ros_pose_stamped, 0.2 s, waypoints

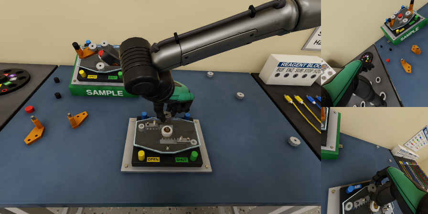R 454 -136 72, 2 -2 -100, 55 -83 3, 19, tips 13 30 124, 24 64 125, 6 63 124, -9 40 61, -21 39 56. L 496 346 153, 0 0 -100, -99 17 0, 96, tips 15 12 123, 21 -106 124, 4 -106 125, -13 -107 122, -28 -104 102. Base. Head -16 32. Camera 176 -23 378, 69 -23 -69, -26 -96 6
right_pose: {position: {x: 0.4536, y: -0.1356, z: 0.0715}, orientation: {x: 0.957, y: 0.290, z: 0.008, w: 0.013}}
right_gripper: {position: 0.0186}
right_thumb: {thumb_x: 0.0132, thumb_y: 0.0296, thumb_z: 0.1236}
right_index: {index_x: 0.0237, index_y: 0.0639, index_z: 0.1250}
right_middle: {middle_x: 0.0060, middle_y: 0.0627, middle_z: 0.1238}
right_ring: {ring_x: -0.0095, ring_y: 0.0402, ring_z: 0.0609}
right_little: {little_x: -0.0210, little_y: 0.0393, little_z: 0.0557}
left_pose: {position: {x: 0.4961, y: 0.3464, z: 0.1535}, orientation: {x: -0.645, y: 0.764, z: 0.000, w: 0.001}}
left_gripper: {position: 0.0960}
left_thumb: {thumb_x: 0.0150, thumb_y: 0.0121, thumb_z: 0.1230}
left_index: {index_x: 0.0211, index_y: -0.1057, index_z: 0.1242}
left_middle: {middle_x: 0.0039, middle_y: -0.1064, middle_z: 0.1255}
left_ring: {ring_x: -0.0125, ring_y: -0.1069, ring_z: 0.1215}
left_little: {little_x: -0.0281, little_y: -0.1044, little_z: 0.1022}
base: {forward: 0.0000, left: 0.0000, turn_left: 0.000}
head: {pan: -0.273, tilt: 0.558}

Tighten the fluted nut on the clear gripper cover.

right_pose: {position: {x: 0.4548, y: -0.1353, z: 0.0721}, orientation: {x: 0.999, y: 0.028, z: 0.001, w: 0.015}}
right_gripper: {position: 0.0037}
right_thumb: {thumb_x: 0.0177, thumb_y: 0.0499, thumb_z: 0.1171}
right_index: {index_x: 0.0219, index_y: 0.0521, index_z: 0.1215}
right_middle: {middle_x: 0.0062, middle_y: 0.0549, middle_z: 0.1210}
right_ring: {ring_x: -0.0095, ring_y: 0.0403, ring_z: 0.0592}
right_little: {little_x: -0.0209, little_y: 0.0398, little_z: 0.0537}
left_pose: {position: {x: 0.4964, y: 0.3459, z: 0.1537}, orientation: {x: -0.645, y: 0.764, z: 0.000, w: 0.001}}
left_thumb: {thumb_x: 0.0150, thumb_y: 0.0120, thumb_z: 0.1231}
left_middle: {middle_x: 0.0039, middle_y: -0.1063, middle_z: 0.1255}
head: {pan: -0.275, tilt: 0.556}
